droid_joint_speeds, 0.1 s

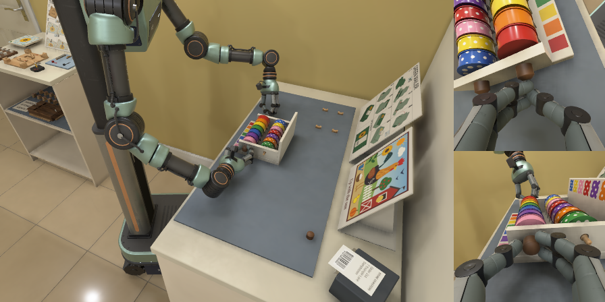R joints -7 18 66 112 -70 -29, 424 -178 52, 44 88 -15, 89 -45 -1, 17, tips 0 -17 145, 12 15 146, -12 18 147. L joints 26 -6 60 27 -85 -49, 549 61 50, -1 -53 -84, -66 64 -40, 0, tips 0 5 145, 12 -3 146, -12 -5 146. Torso joints 907. Base. Camera 345 -1027 782, 1 76 -66, 100 -2 0

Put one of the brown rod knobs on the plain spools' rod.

[0.00, 0.00, 0.00, 0.00, 0.00, 0.00, 0.76, 0.000, -0.058, 0.000, 0.000, 0.047, 0.000, 0.000, 0.047, 0.000, 0.00, 0.00, 0.00, 0.00, 0.00, 0.00, 1.00, 0.000, 0.000, 0.000, 0.000, 0.000, 0.000, 0.000, 0.000, 0.000, 0.000, 0.000, 0.000, 0.00]
